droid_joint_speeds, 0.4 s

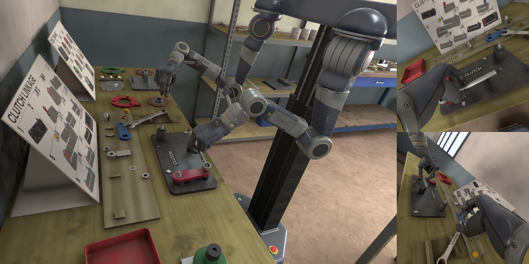R joints 41 16 -14 97 68 -91 -66, 473 -204 130, 27 39 -88, 52 71 47, 24, tips 15 27 125, 23 66 126, 6 66 125, -10 40 66, -21 39 59. L joints 19 -2 -31 115 1 -73 17, 435 101 64, 3 -22 -97, -100 -3 -3, 7, tips 15 -34 124, 23 -55 125, 6 -57 125, -10 -43 56, -22 -42 51. Torso joints 659. Base. Camera 743 694 527, -38 -77 -51, -92 36 15

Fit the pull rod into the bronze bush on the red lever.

[0.00, 0.00, 0.00, 0.00, 0.00, 0.00, 0.00, 0.75, 0.000, 0.000, 0.000, 0.000, 0.000, 0.000, 0.000, 0.000, 0.000, 0.000, 0.000, 0.000, 0.000, 0.000, 0.000, -0.01, -0.02, 0.00, 0.01, -0.01, 0.01, 0.00, 1.00, 0.000, 0.000, 0.000, 0.000, 0.000, 0.000, 0.000, 0.000, 0.000, 0.000, 0.000, 0.000, 0.000, 0.000, 0.000, 0.000, 0.000, 0.000, 0.000]
